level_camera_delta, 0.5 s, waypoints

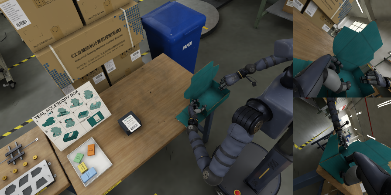R 369 1200 943, -55 83 14, -74 -40 -55, 2, tips 12 43 120, 24 58 124, 8 62 126, -10 43 56, -22 42 51. L 202 1176 808, 77 13 62, 63 0 -78, 34, tips 20 -14 125, 16 -80 126, 7 -44 73, -9 -40 65, -21 -40 58. Base. Camera 2047, -11 79 60, 99 14 0

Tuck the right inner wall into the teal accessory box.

R499501497506500490498t505513495i497493497m498487494r500500500l500500500 L499505499499500500503t495502500i499499500m500500499r500500500l501500499 B500500500
